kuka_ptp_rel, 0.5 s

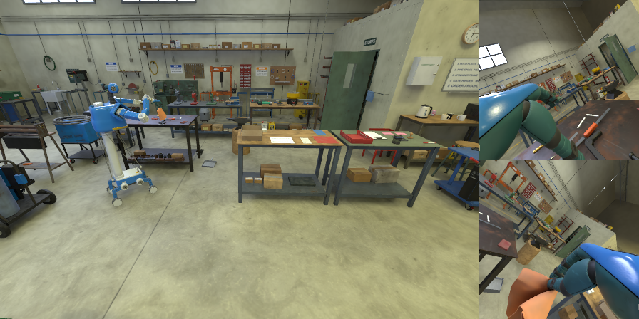R joints 46 69 -8 128 55 -85 46, 559 -238 459, 40 3 -91, 91 8 40, 0, tips 19 38 125, 22 52 126, 8 48 124. L joints 35 98 -33 129 23 -57 104, 598 363 380, 64 -3 -77, -71 -41 -57, 96, tips 15 12 123, 21 -106 124, 4 -106 125. Torso joints 671. Base. Camera -373 -3024 988, 58 69 -43, 77 -64 0

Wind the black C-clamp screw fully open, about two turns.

R: PTP_REL {A1 -0.25, A2 0.16, A3 0.33, A4 0.15, A5 0.16, A6 0.05, A7 0.00}
L: PTP_REL {A1 0.00, A2 0.15, A3 0.07, A4 0.26, A5 0.02, A6 -0.16, A7 0.12}
SET_base({forward 72.6, left 69.8, turn_left -6.05})
